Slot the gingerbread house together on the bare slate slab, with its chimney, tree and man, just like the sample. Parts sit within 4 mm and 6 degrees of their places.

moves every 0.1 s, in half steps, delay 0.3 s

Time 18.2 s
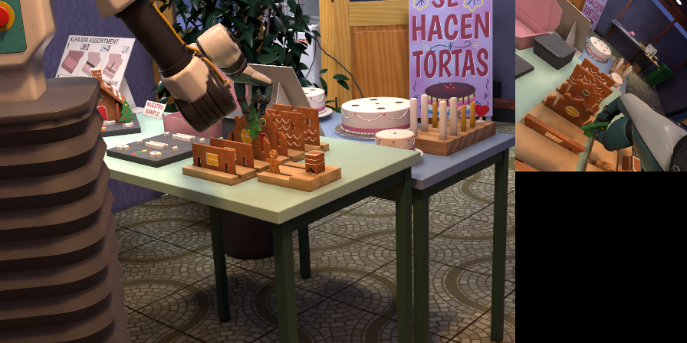C515 R488587703502600503569497572002t515537624i522554626m506555625r491540560l480539554e469558603

R407494544500502500500
R407508544502502500500
R407518546502502502500
R411526545
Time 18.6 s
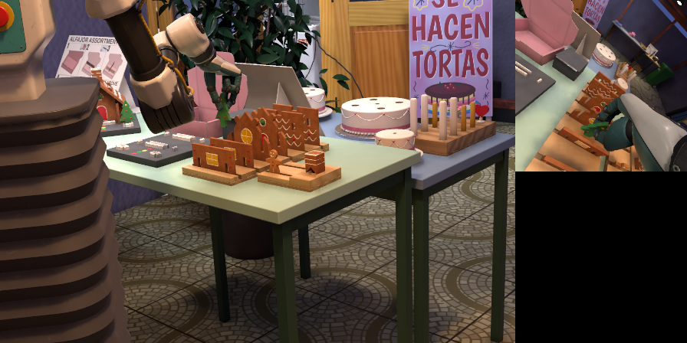C515 R469583713501600503570497571002t515537624i522554626m506555625r491540560l480539554e449562616

R411526545502502502500
R409526543
R409526543502502500500
R409528543502502500500
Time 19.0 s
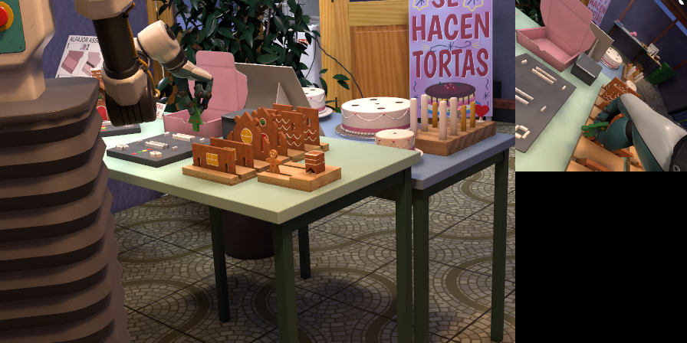C515 R451587722500600504571498570002t515537624i522554626m506555625r491540560l480539554e430560625

R413528543
R425530537502502502500
R442532527
R466522513
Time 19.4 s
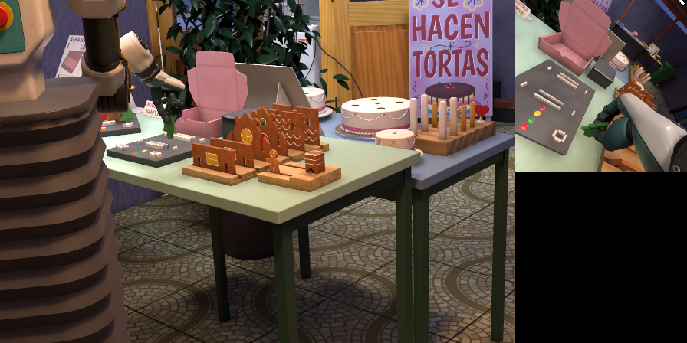C515 R433594732499600504572498569002t515537624i522554626m506555625r491540560l480539554e417555631

R486508504
hold
hold
hold
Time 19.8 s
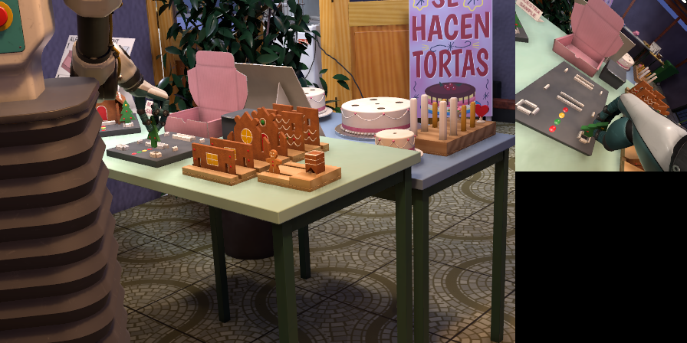C515 R423599737499600505573498568002t515537624i522554626m506555625r491540560l480539554e410549637

R498496498
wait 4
R498496496
hold
hold
hold
R498498496500502500500
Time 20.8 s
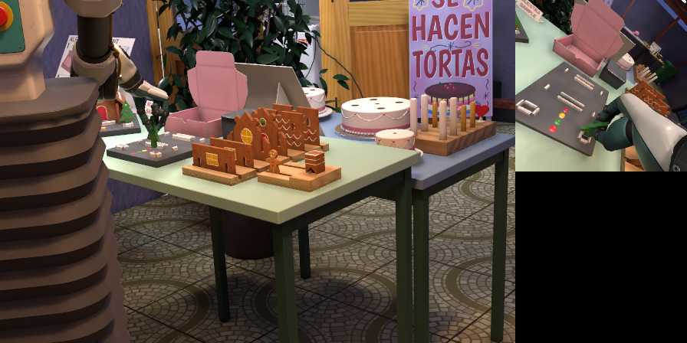C515 R423599737499600505573498568002t515537624i522554626m506555625r491540560l480539554e410549637

R498500494498504498500
R498502492
R498504496
R498510496
R500510498
R500508498
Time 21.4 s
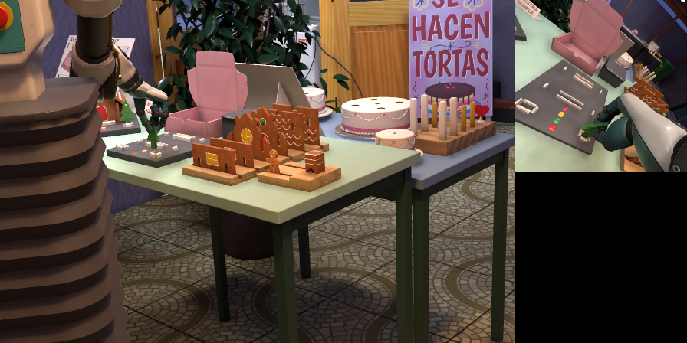C515 R423600736499600504574498567002t515537624i522554626m506555625r491540560l480539554e410549637

R500508498
R498508498
R498508496
R498508498
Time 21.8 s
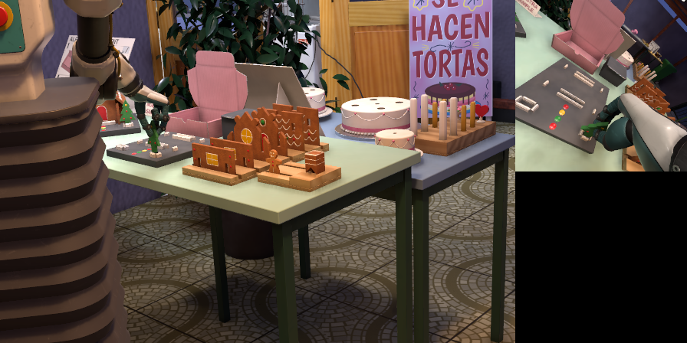C515 R423603736499600504574498567002t515537624i522554626m506555625r491540560l480539554e410549637

R498508498
R498504498
hold
hold
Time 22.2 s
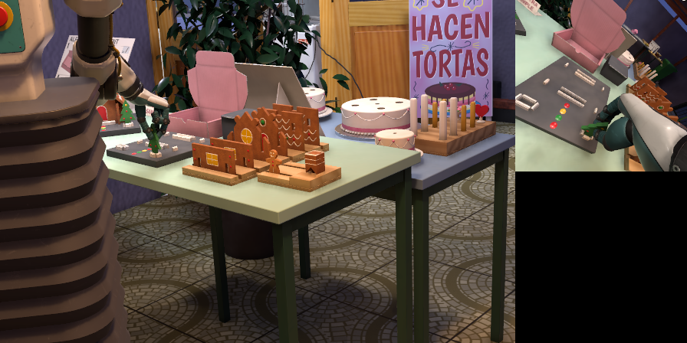C515 R423605736499600504574498567002t515537624i522554626m506555625r491540560l480539554e411548638

Rt501510497i499494498m500495498l500499500
Rt499500500i500499500m500499500l500500501
Rt500498500i500502500m500502500l500501500
Rt500496500i500504500m500504500l500501500
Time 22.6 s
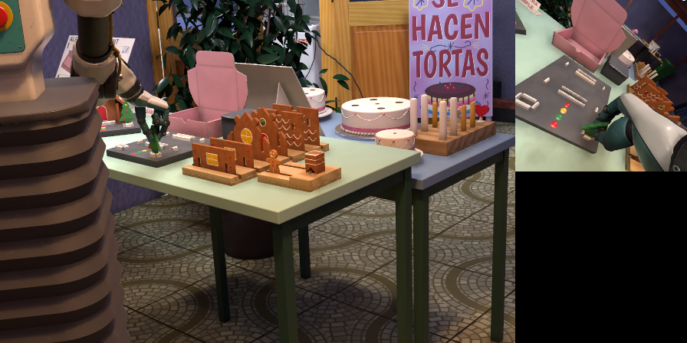C515 R423606736500600504574498567003t515537624i522554626m506555625r491540560l480538554e411548638

Rt501491500i500514500m500511500r500500501l500500501
Rt501491500i500511499m500510500r500500502
Rt500495500i501506499m500506500l500500502
Rt500499500r500500502l500500502
Rr500500502
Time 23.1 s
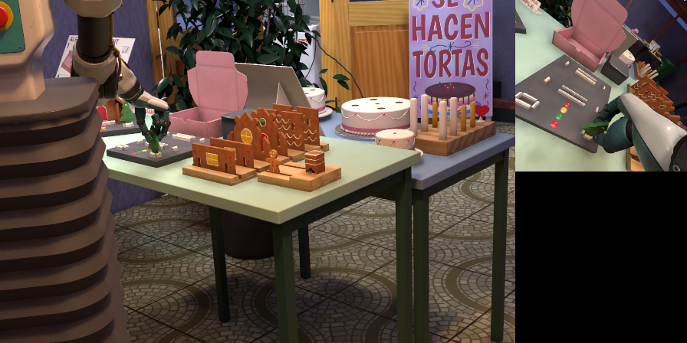C515 R423606736499600504574498567014t515532624i523560626m506561625r491540561l479539555e411548638

Rr500500502l500500502
Rr500500502
Rl500500502
Rr499500502
R498492498t500497500i500503500m501503500
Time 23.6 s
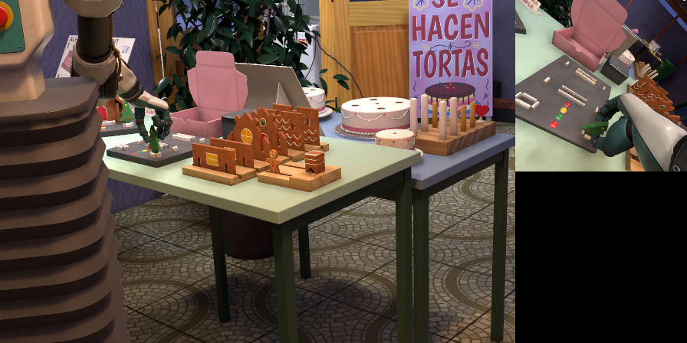C515 R423606736499600504574498567025t515527624i524566625m506567625r491540564l479539558e411548637

R500466496
R502442492m500502500
R520434480
R545446465500498500500
R571466449
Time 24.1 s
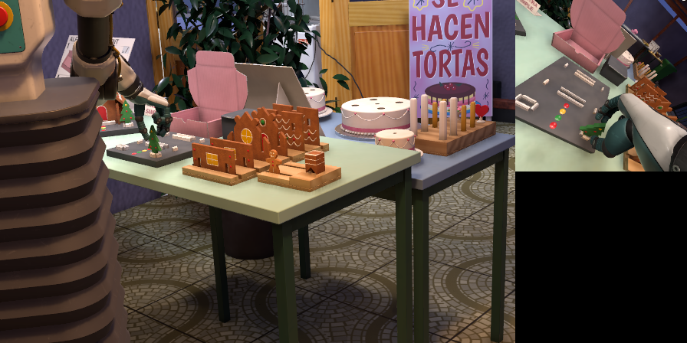C515 R423602736499600504574498567030t515524624i524569625m507569625r490540566l478539559e410549637

R583486439498496498500
R587496435
R587496435498496498500
R587496435
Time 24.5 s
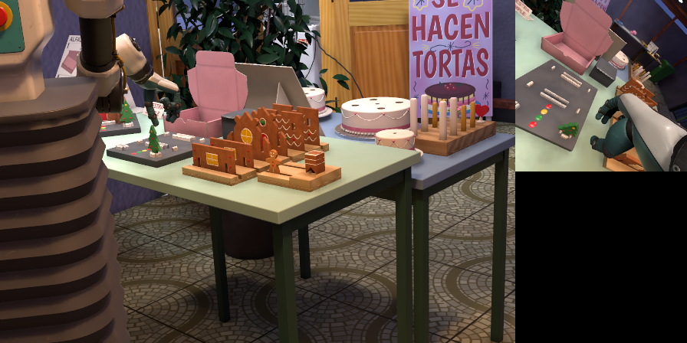C515 R433593728499600504573498568030t515524624i524569625m506569625r490540566l478539559e414555631

R587496435500496498500
R587498437
R587500435498496498500
R585504437
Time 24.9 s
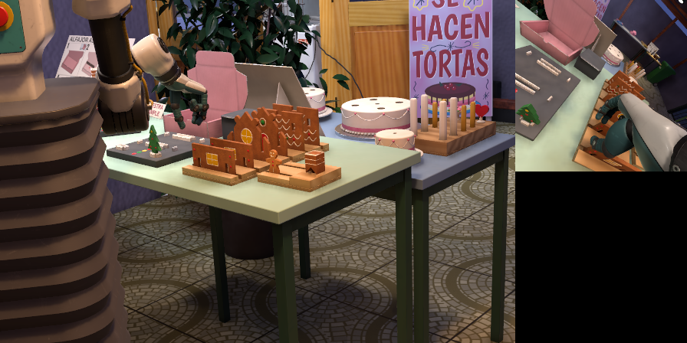C515 R452593715500600504572497570030t515524624i524569625m506569625r490540566l478539559e427563619

R585508437
R587512437500498500500
R587514437500496498500
R587516437498496498500
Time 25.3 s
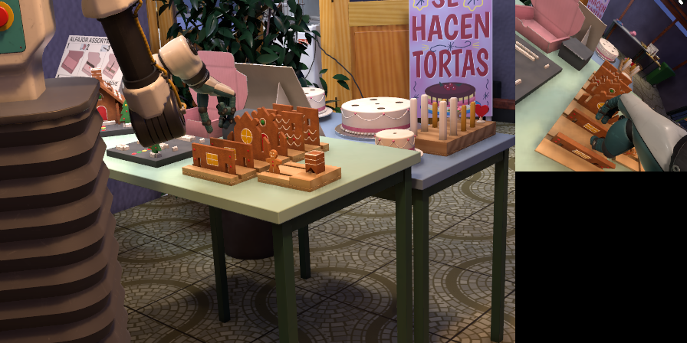C515 R470594703501600503570497572030t515524624i524569625m506569625r490540566l478539559e445566607

R585516439
R583514439500496500500
R577514443
R549506465
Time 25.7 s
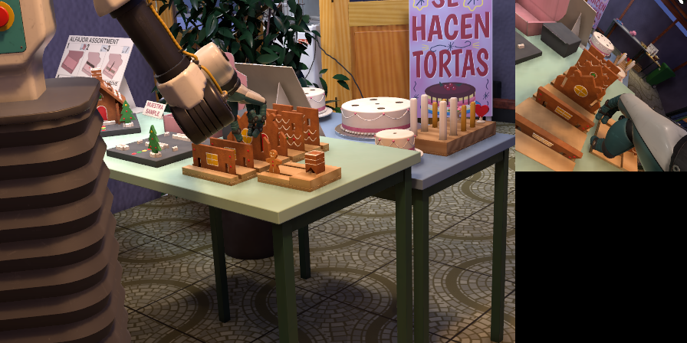C515 R488598690502600502568497573030t515524624i524569625m506569625r490540566l478539559e468561592

R518500486
R500498498498500498500
R498498502498500498500
R498498502
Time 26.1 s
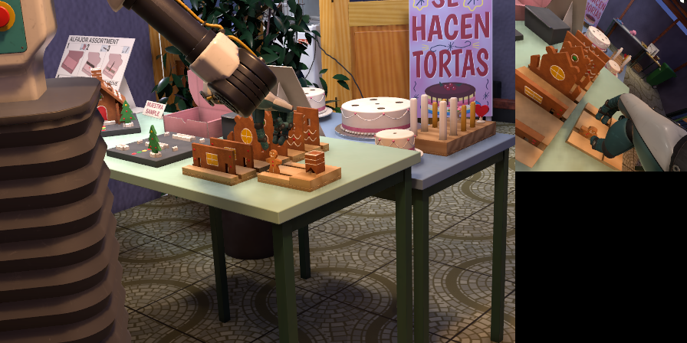C515 R501601680501600503567497574030t515524624i524569625m506569625r490540566l478539559e488546580

hold
hold
hold
hold
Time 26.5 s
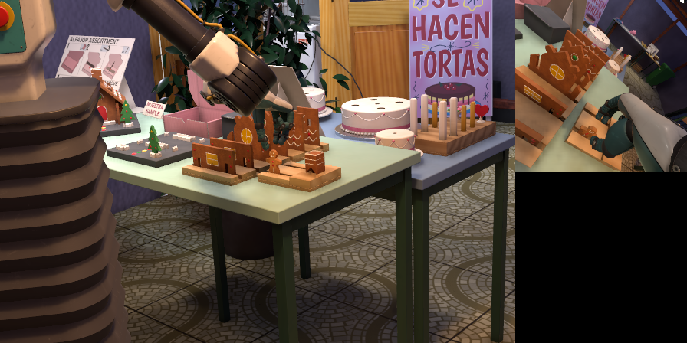C515 R501601680502600502567497574030t515524624i524569625m506569625r490540566l478539559e488546580

R498498502
hold
R498498502
hold
hold
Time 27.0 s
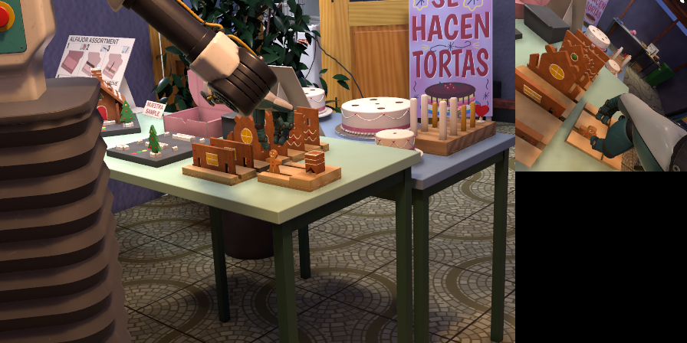C515 R501601680502600502567497574030t515524624i524569625m506569625r490540566l478539559e488547580

hold
R498524502t500506500i500496500m500496500
R498550504
R498554504500498500500t500505500i500496500m500496500
R498536504t500504500i500496500m500496500
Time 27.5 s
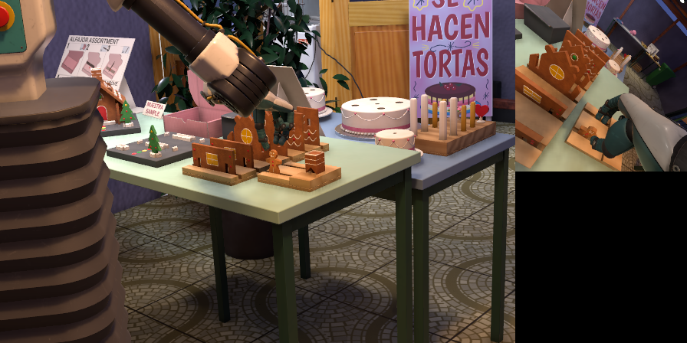C515 R501601681502600502567497574030t515524624i524569625m506569625r490540566l478539559e488547580

R500518502502500500500t500504500i500496500m500496500
Rt500504500i500496500m500496500
Rt500504500i500496500m500496500
Rt500504500i500496500m500496500
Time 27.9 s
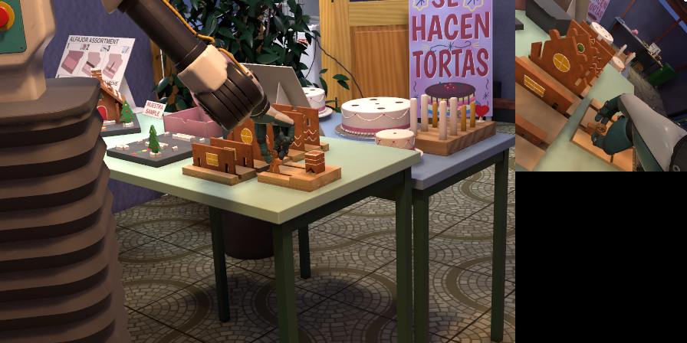C515 R501611681502600502566497575019t515530624i524564625m506564625r490540566l478539559e481553581

Rt500504500i500496500m500495500
Rt500504500i500496500m500495500
Rt499500500i500495500m500495500
Rt500503499i500499500m500499500
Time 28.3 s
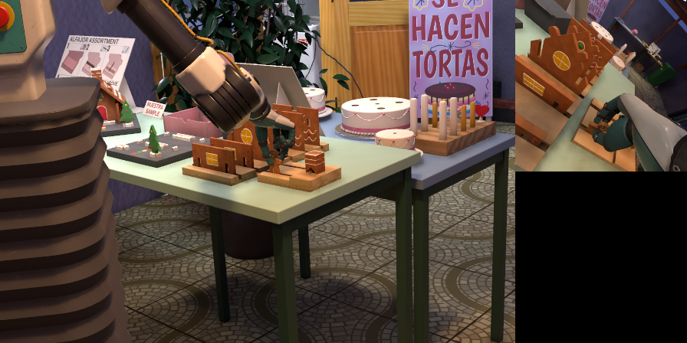C515 R501611681502600503567497575009t515535624i524559625m506559625r490540566l478539559e480554581

Rt501512496i499497498m500497497r500500498l501501499
Rt502520492i498494497m500494496r500500497l501500497
Rt502522491i498491496m499491495l501501497
Ri498490496m499490495r500500497
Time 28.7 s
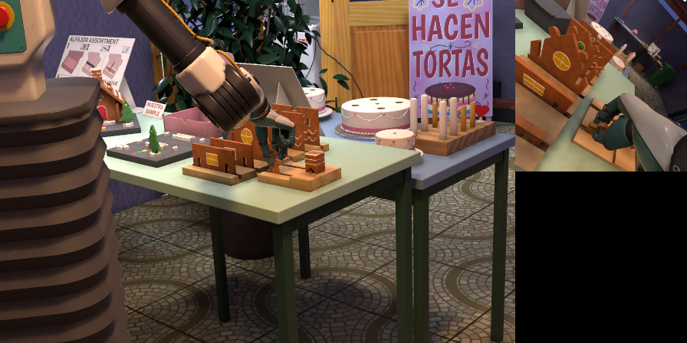C515 R501611681502600503567497575005t515535625i524556626m506555626r490540566l478539559e480553581

Rt502519492r500500497l501501498
Rl500500498
Rr500500498l501498498
Rl501498499
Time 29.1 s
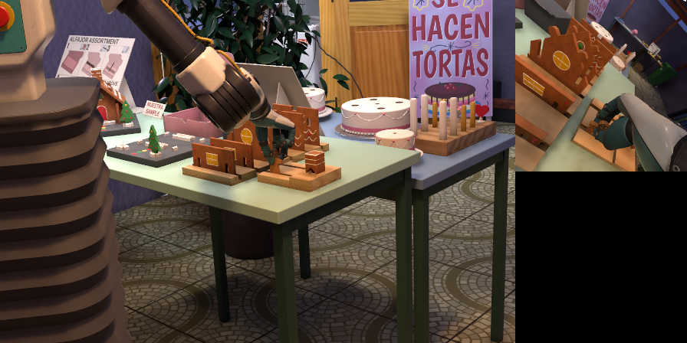C515 R502611681502600503567497575002t515539624i523557625m506556625r490540563l479540556e480554581

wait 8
R498486500
R498476500
R498466500
R496462500
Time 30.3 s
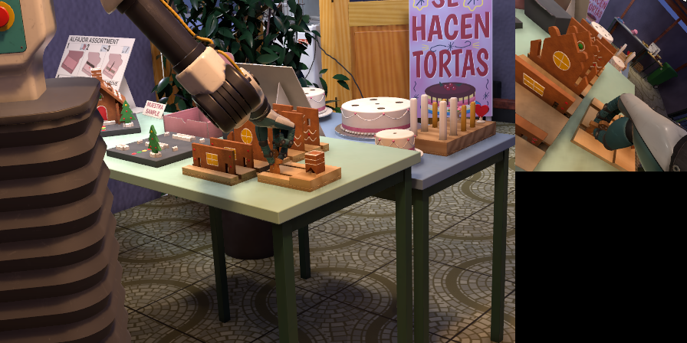C515 R502611681502600503567497575002t515539624i523557625m506556625r490540560l479538554e480554581

R498472500
hold
hold
hold
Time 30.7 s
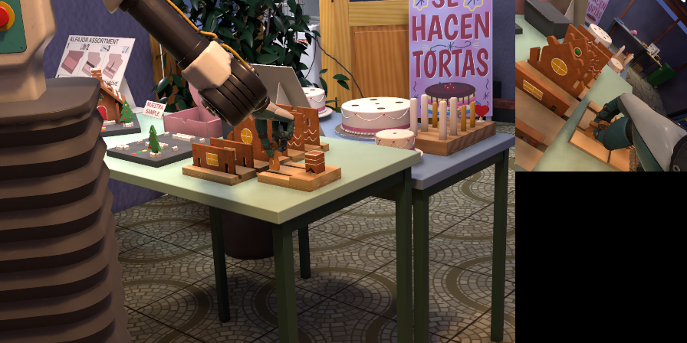C515 R501606681502600503567497575002t515539624i523557625m506556625r490540560l479538554e484550580

R468466503500496500500
R436434507500492500500
R420418509500490500500
R420422507500490500500
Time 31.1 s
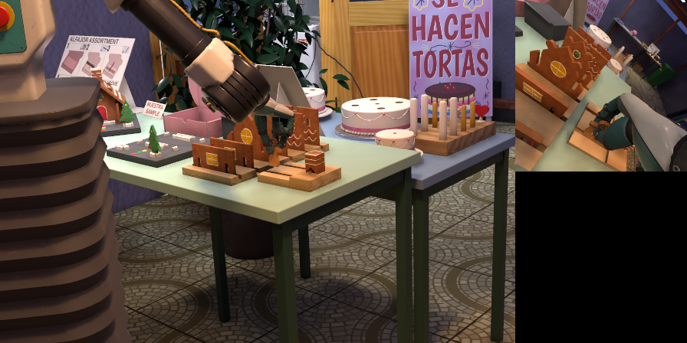C515 R501604681502600503567497575002t515539624i523557625m506556625r490540560l479538554e485549580

R416432509500488502500
R410448509500486502500
R402480510500486502500
R396510510502486500500
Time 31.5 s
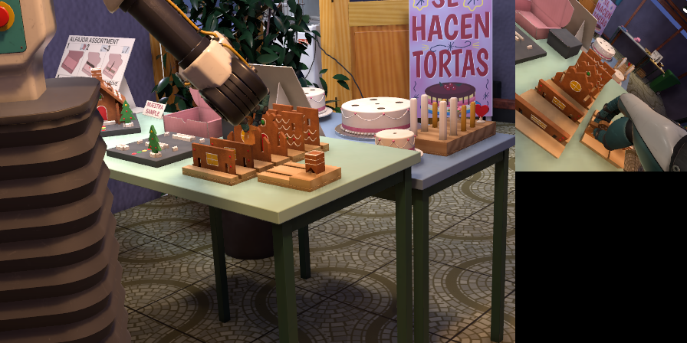C515 R486589683502600503561496579002t515539624i523557625m506556625r490540560l479538554e484551582

R394530510502486500500
R400534508502488500500
R436522505500492500500
hold
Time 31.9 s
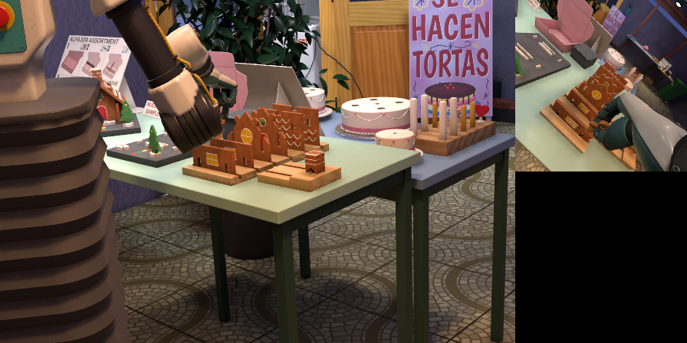C515 R466587685500600504553496585002t515539624i523557625m506556625r490540560l479538554e463564586

R498498500
hold
R498498500
B501501500
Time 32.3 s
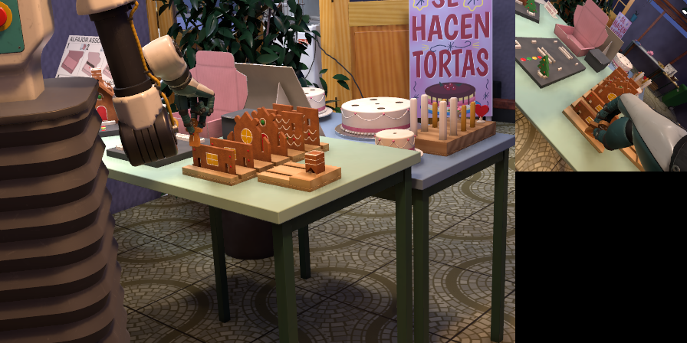C515 R455590686500600505549496587002t515539624i523557625m506556625r490540560l479538554e444570587

B505505497
B510511494
B515517491
B521523487
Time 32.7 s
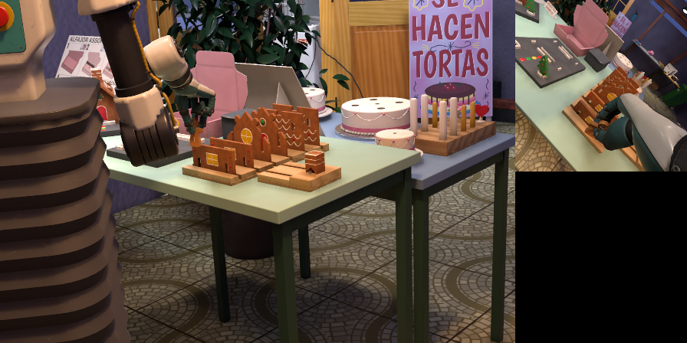C515 R455591686500600505549496587002t515539624i523557625m506556625r490540560l479538554e443570587

B526528484
B530533482
B534537479
B538541477
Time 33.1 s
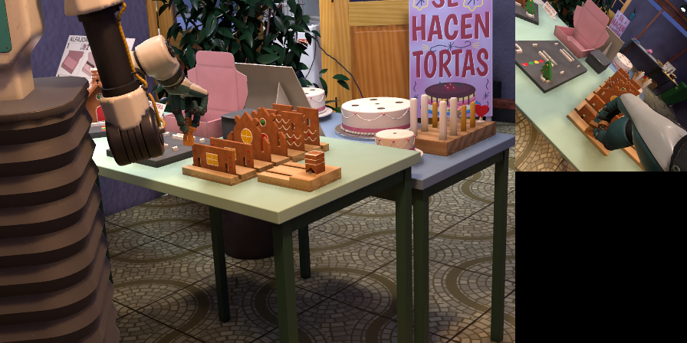C515 R450590690500600505552496585002t515539624i523557625m506556625r490540560l479538554e436570591

B542544475
B545547473
B547550471
B549552470
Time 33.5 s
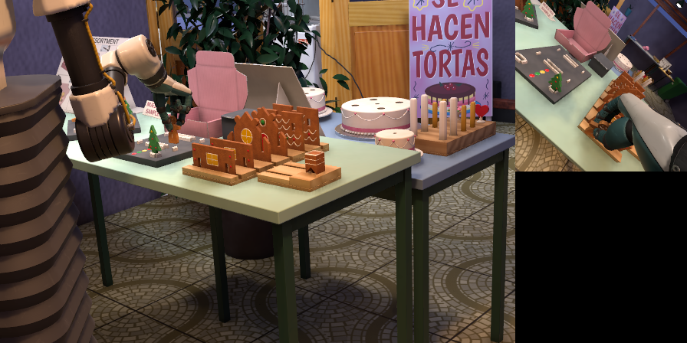C515 R439590699500600505557496582002t515539624i523557625m506556625r490540560l479538554e420570600

B550553470
B551553470
B551553470
B550552470
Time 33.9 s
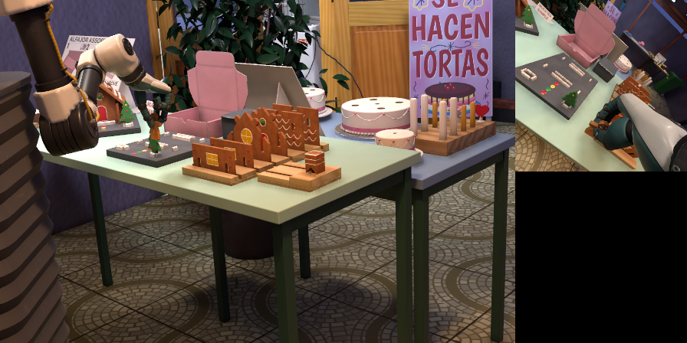C515 R426590712501600505564496577002t515539624i523557625m506556625r490540560l479538554e400570614

B549551470
B547549472
B543546474
B540544475
